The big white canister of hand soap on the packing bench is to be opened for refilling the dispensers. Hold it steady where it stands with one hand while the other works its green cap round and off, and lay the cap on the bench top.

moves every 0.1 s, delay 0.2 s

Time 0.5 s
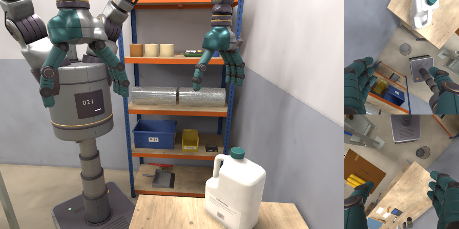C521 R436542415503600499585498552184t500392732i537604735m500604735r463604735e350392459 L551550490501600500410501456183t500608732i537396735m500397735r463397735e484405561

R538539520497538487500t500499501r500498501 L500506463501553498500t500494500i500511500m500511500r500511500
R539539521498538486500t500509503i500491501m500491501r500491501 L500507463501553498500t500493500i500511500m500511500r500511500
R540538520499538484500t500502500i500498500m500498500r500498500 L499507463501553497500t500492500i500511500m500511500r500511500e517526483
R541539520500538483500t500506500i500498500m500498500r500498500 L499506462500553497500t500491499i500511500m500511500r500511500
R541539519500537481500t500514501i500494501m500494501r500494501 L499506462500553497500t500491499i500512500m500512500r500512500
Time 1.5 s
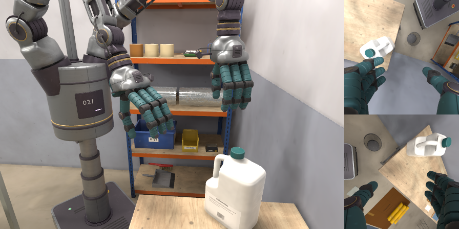C521 R480585432538589473554455428167t500401733i537597735m500597735r463597735e407407487 L553559451504600498497502600121t500583732i537434735m500434735r463434735e499430545

R539539512503529474500e550556510 L499507464500550497500t500489500i500512500m500512500r500512500
R538539512503527473500e546561503 L499507465499549497500t500489500i500511500m500511500r500511500
R537539512504525472500 L499508466499548497500t500488500i500505500m500505500r500505500
R536539511504524472500 L500508467499547497500t500488500i500504500m500504500r500504500e505538477
R535539510504522471500 L499508467500546497500t500488500e503542475
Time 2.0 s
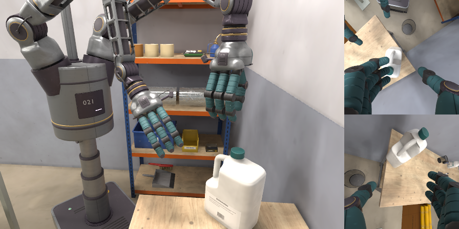C521 R499602437552573455494451413170t500400732i537598735m500598735r463597735e427428494 L554563435503600496571500570090t500568732i537449735m500449735r463449735e503443537

R534539509504519470500 L500509469500545497500t500488500
R532539509505517469500 L500509469499545497500t500494499i500504499m500504499r500504499
R529538507505514470500 L500510471499544497500t500498500i500501500m500501500r500501500
R526536506504512471500e511586494 L498509473499544497500t500498500i500501500m500501500r500501500
R520531504503509475500e507578500 L498509478500538497500t500491498i500504499m500504499r500504499e485538469
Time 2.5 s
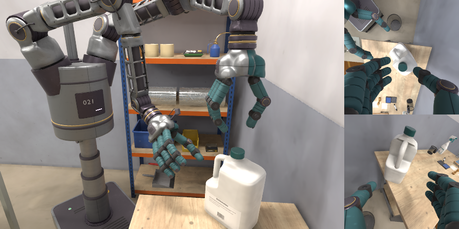C521 R519623441562547437439478424170t500400732i537598735m500598735r463597735e444472489 L555568417500600494599499487071t500553732i537453734m500453734r463453734e502465521

R513525504502505481500 L498507483500529497500t500498500i500501500m500501500r500501500
R507514502501502487500 L499504491499517497500i500498500m500498500r500498500
R502505501 L498500496499508497500t500502501
L498498501499501498500
R499498501
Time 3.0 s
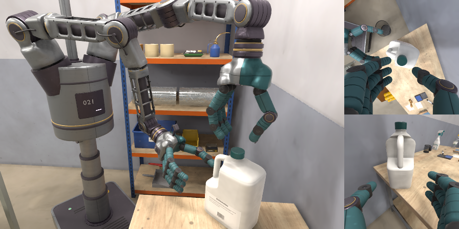C521 R526634441565531431427500432170t500400732i537598735m500598735r463597735e446497490 L555572410500600495583497445068t500550731i537454734m500454734r463453734e497475511

hold
L498498500
hold
R498497500
R497496500
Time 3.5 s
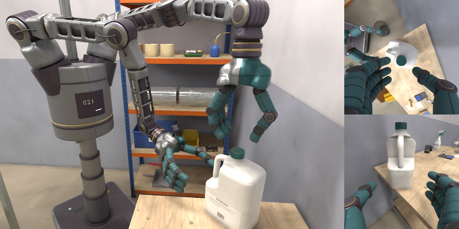C521 R526634442566531432428500430170t500400732i537598735m500598735r463597735e446498490 L555572410501600494583496445070t500550732i537452734m500452734r463452734e498475512

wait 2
L497498501
hold
R500498500
R506500497500502500500 L497500501
R513502492500504500500 L497502500
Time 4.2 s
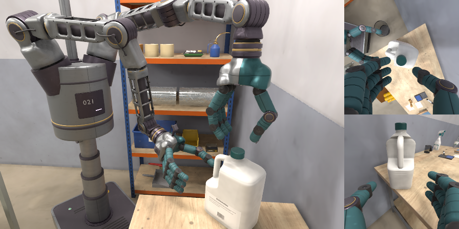C521 R526634442566531432428500430170t500400732i537598735m500598735r463597735e446497490 L555572410501600494583496445070t500550732i537452734m500452734r463452734e498475512

R522504484500505500500 L497506500
R528505475500504500500 L497509499
R530506469 L497512500
R528505467501500500500t500505500i500497500m500497500r500498500 L497514500
R524504470t500507500i500495500m500495500r500496500 L497514501
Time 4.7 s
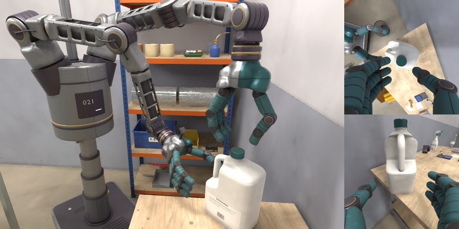C521 R534636436562531427424499435170t500400732i537598735m500598735r463597735e445503490 L555575409501600494583496445070t500550732i537452734m500452734r463452734e498476511

R520502474i500495500m500495500r500495500 L497514502
R514502482t500502500i500495500m500495500r500495500 L497514502
R510500487t500504500i500493500m500493500r500493500e498512499 L497514501t500498500i500502500m500502500r500502500
Rt500508500i500489500m500489500r500489500e499506500 L497512501i500501500m500501500r500501500
R500497498t500509500i500488500m500488500r500488500 L498508502t500489498i500505499m500505499r500505499
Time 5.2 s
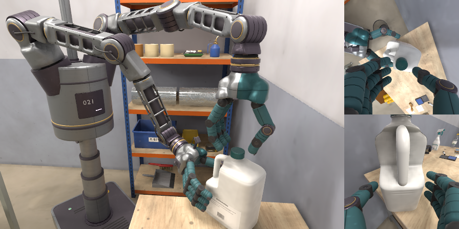C521 R547639422561531427423500436158t500406732i537592734m500592734r463593735e442513485 L555583409501600494583496445070t500550732i537452734m500452734r463452734e498480511

Rt500508500i500488500m500488500r500488500 L498505502t500497500i500504500m500504500r500504500
Rt500507500i500487500m500488500r500488500 L497503501t500492499i500504500m500504500r500504500
Rt500507500i500495500m500495500r500490500 Lt500502501i500500501m500500501r500500501
Rt500508500i500500501m500499500r500495500 Li500500501m500500501r500500501
Rt500509500i500501500m500501500r500501500
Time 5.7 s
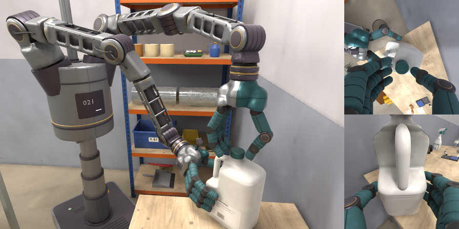C521 R549640420561531428424500435132t500415732i537576734m500576734r463576735e442513486 L555589409501600494583496445059t500544731i537457734m500457734r463457734e498483511

Rt500498500i500499500m500499500r500499500
Rt500504500i500494500m500494500r500495500
Rt500515500i500488500m500488500r500488500
Rt500528498i500483499m500483499r500483499 L497498501
Rr500484499 L496497502
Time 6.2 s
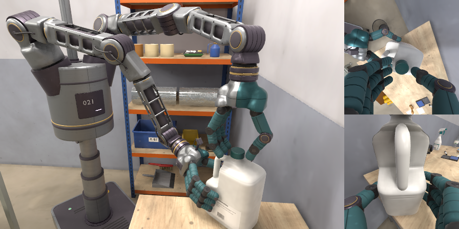C521 R548640420561531427424500435125t500421732i537575735m500575734r463574734e442513485 L555589409501600494583496445061t500545732i537457735m500457735r463457735e498483511

Rt500530497i500481499m500481499r500481499 L495496503
Rt500529497i500482499
Rt500528498m500482499
Rt500527498i500483499r500482499
hold
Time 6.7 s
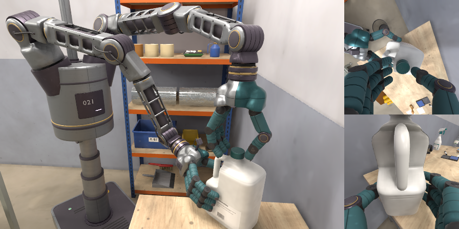C521 R548640420561531427424500435120t500424732i537572735m500572734r463572734e442513485 L554588409501600494583496445061t500546732i537457735m500457735r463457735e499482512

Rt500526498m500483499 Lt500499500i500501500m500501500r500501500
Rt500525498r500483499 L498498501t500495500i500506500m500506500r500506500
Ri500484499 L500499501
L500500500t500490500i500510500m500510500r500511500
Lt500488500i500513500m500513500r500513500
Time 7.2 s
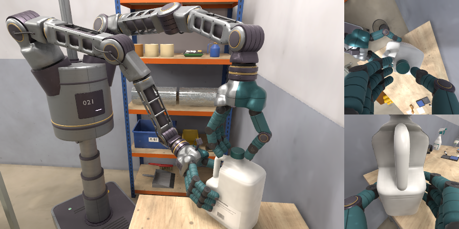C521 R548640420561531427424500435120t500424732i537572735m500572734r463572734e442513485 L554588409501600494583496445055t500543732i537460735m500460735r463460735e499482512

Lt500488500i500513500m500513500r500513500
L497498502t500498499i500500499m500501499r500500499
Lt500489495i500501497m500506496r500501497
Lt500478491i500505496m500511495r500505496
Lt500474489i500510496m500514495r500510496
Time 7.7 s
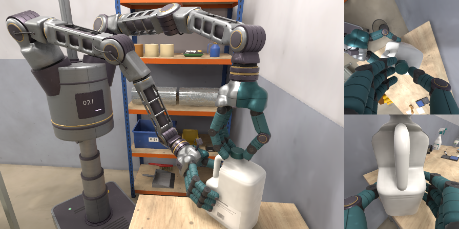C521 R548640420561531427424500435120t500424732i537572735m500572734r463572734e442513485 L555589409501600494583496445041t500537733i537472734m500467736r463472734e498483511

Lt500476491
L496497503500497500500t500475491i500507499m500518495r500506499
L496497502500492500500
L497497502500481500500
L498497502500470501500
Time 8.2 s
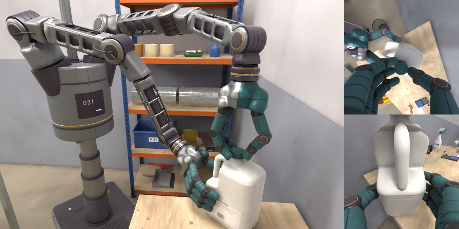C521 R548640420561531427424500435120t500424732i537572735m500572734r463572734e443513485 L555589409501600494585496447038t500533731i537477732m500467734r463482730e498484510

L499497502499460501500
L500497502499452501500e490499489
L500497503499448501500e487494487
L500497504499447501500
L499497504499448501500
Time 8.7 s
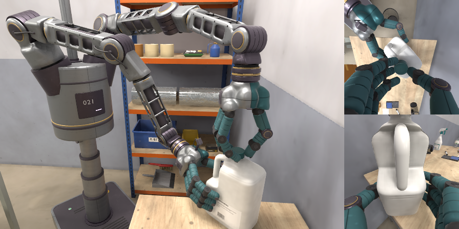C521 R548640420562531428424500435120t500424732i537572735m500572734r463572734e442513485 L557589409502600494600498506038t500532731i537477732m500466735r463483730e496482509

L499497505499448501500
L498497505499448501500i500508497m500520493
L498497505499448501500
L497497506499449501500
L497497506499449502500
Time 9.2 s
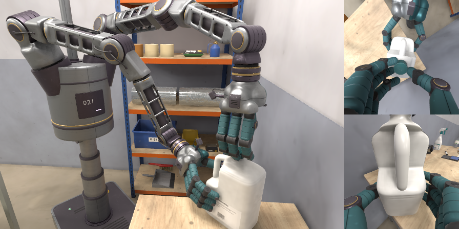C521 R548640420562531428424500435120t500424732i537572735m500572734r463572734e442513485 L559589410505600495556501583037t500531730i537476732m500465735r463483730e494477507

L497497505499449502500t500479492m500521493
L496497505499449501500
L496497505499449501500
L495498505499449501500
L495498505499449501500
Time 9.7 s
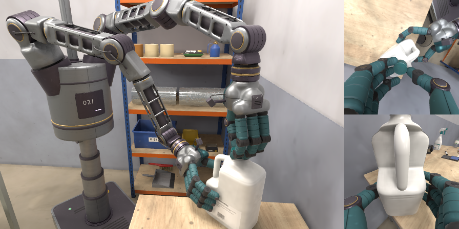C521 R548640420562531428424500435120t500424732i537572735m500572734r463572734e442513485 L559589413505600499469503595037t500530730i537475732m500465735r463483730e492476505

L495498504499449501500
L495498504498449501500
L495498504498449501500
L495498504498449501500t500480493i500511496m500522493e500510497
L495498503499449501500e498513496
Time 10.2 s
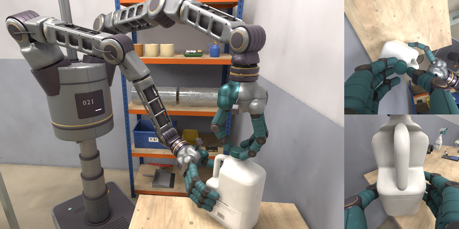C521 R548640420562531428424500435120t500424732i537572735m500572734r463572734e442513485 L556589414503600500406503534037t500530730i537475733m500465735r463483730e490475503

L495498503499449501500
L495498502499449501500
L495498502499449501500
L495498502499449501500
L496498501499449501500
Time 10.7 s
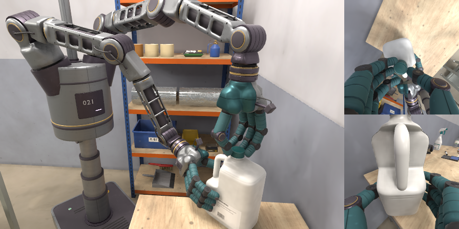C521 R548640420562531428424500435120t500424732i537572735m500572734r463572734e442513485 L554588413500600500415500447037t500531730i537475733m500465735r463483730e489474502

L496498501499450501500
L496499501499454501500
L497498502499464501500
L497495503500481500500
L497494504
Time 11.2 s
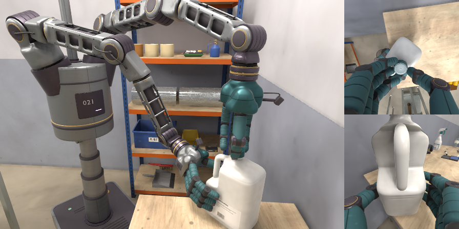C521 R548640420561531428424500435120t500424732i537572734m500572734r463572734e443513485 L554588411499600497485497401037t500531731i537476732m500466735r463483730e487474501

hold
Rt500524499m500484500 L496496504
hold
hold
L496495504
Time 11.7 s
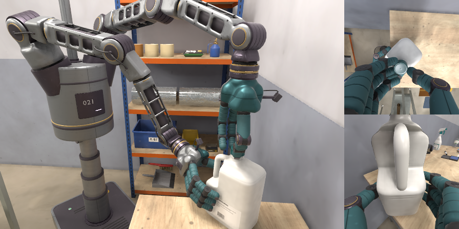C521 R549640420561531428424500435120t500423732i537572734m500572734r463571734e443513486 L554587411500600497496497400037t500531731i537476732m500466735r463483730e487472501

L496492504
Rt500526498r500484499 L496488504
Rt500519499i500489500m500488500r500488500 L496486504
Rt500506500i500496500m500496500r500496500 L495483504500502500500
Rt500499500i500501500m500501500r500501500 L494481503500504500500t500481493i500509496m500520494r500499500
Rt500499500i500501500m500501500r500501500 L491480502500507500500t500486495i500507497m500517495r500497501
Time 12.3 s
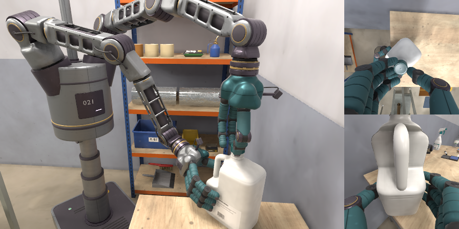C521 R549640420561531427424500435121t500423732i537572734m500572734r463571734e443513486 L553584411499600497495497400037t500531731i537476732m500466735r463483730e486469501

Rt500499500i500502500m500502500r500502500 L487481502500509500500t500484495i500508497m500519495r500498501
Rt500498500i500502500m500502500r500502500 L481485502501512500500t500481493i500510496m500520494r500501500
Rt500494500i500507500m500507500r500507500 L476490502501513501500t500479492i500511496m500521493e498493502
Rt500488500i500512500m500512500r500512500 L471498502501514501500e498493502
Rt500485500i500515500m500515500r500516500 L470504501500514500500e499493501
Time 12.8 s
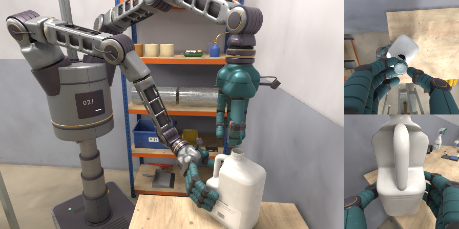C521 R549640420561531427424500435126t500421732i537574734m500575734r463574734e442513486 L549576412500600497482497402037t500531731i537476732m500466735r463481731e485459503

Rt500484500i500516500m500516500r500517500 L468511500500514500500t500480493
R497498501t500487500i500512500m500512500r500513500 L467514499500513501500
R492497508r500507500 L467518499500513501500
R484495517t500496500 L467521498500514501500
R472492530t500499500 L467524499500514501500
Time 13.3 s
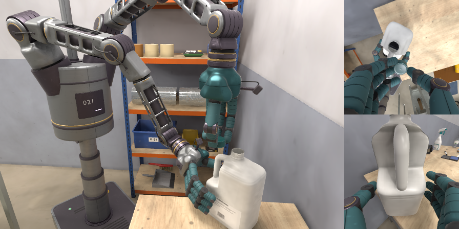C521 R549640420561531427424500435165t500402732i537595735m500595735r463595735e442513486 L535580412499600497459497409037t500531731i537476732m500466735r463483730e484451505

R462489538 L468526499500514500500
R451489541500501500500t500501500 L469527498500514500500
R444490536501501501500e504475507 L470528497500514500500
R436492522502501502500 L473530497500513500500
R432494508502501503500 L474532497499513501500
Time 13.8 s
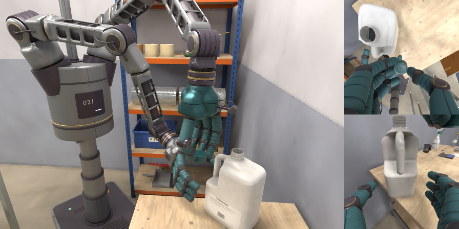C521 R534636435562532429425500434170t500399732i537597735m500597735r463597735e445502488 L520593411498600498437497422037t500531731i537476732m500466735r463483730e481451503

R429497492502501503500 L476533497499514501500
R429498484502501503500e492488478 L477534497499514500500
R429499478502501503500 L478534497499513500500
R430498476502501503500 L479534498499513500500e501529491
R430500474502501503500 L482536499499514500500
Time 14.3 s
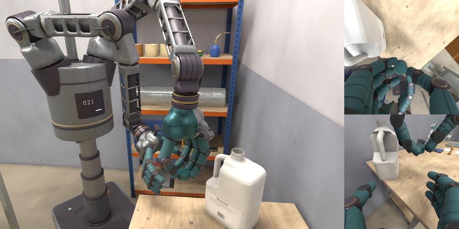C521 R497634437561540432425501433170t500399732i537597735m500597735r463597735e442488479 L506612409497600499419497442037t500531731i537476732m500466735r463483730e479462497

R432500474502501503500e487499472 L483537498499514500500
R439500476502501503500e488501476 L485536497499512500500
R448499480501501503500e489501479 L486537498499510500500
R460499485501502502500e491503484 L489538499499507499500
R472499490 L491538500499505499500
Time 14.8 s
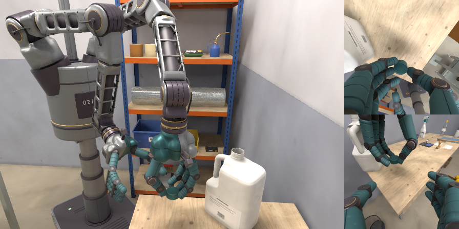C521 R467634426560546435426501433170t500400732i537597735m500597735r463597735e437486467 L499629407496600500408497460037t500531731i537476732m500466735r463483730e479473493

R485499494 L494534500
R494499498499501501500 L496530501
L498522501
L499515501
L499509501
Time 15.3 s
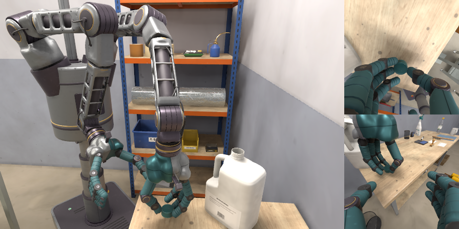C521 R455635421558548435425500433170t500400732i537597735m500597735r463597735e434486462 L495648407496600501405497468037t500531731i537476732m500466735r463483730e476489490

L499508501499500500500t500483494r500499500
L500505501t500488497i500508497m500518495r500497501
L500504501t500489497m500517495r500496501
Li500507497
Lt500486495i500507497r500499500
